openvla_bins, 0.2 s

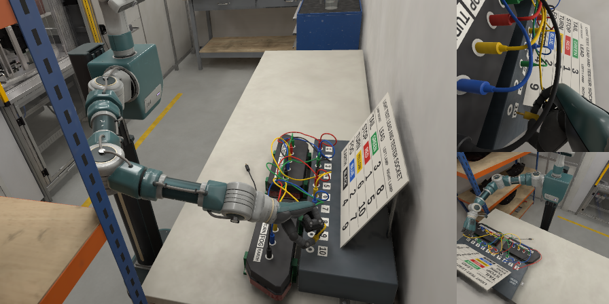R 213 213 842, 63 77 -11, 70 -50 51, 1, tips 17 35 106, 19 57 108, 7 45 62, -10 43 55, -22 42 50. Base. Camera 788, -10 -83 -55

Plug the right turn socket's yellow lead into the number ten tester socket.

130 129 130 129 130 115 0 128 128 128 128 128 128 128 128 128 128 128 128 128 128 128 128 128 128
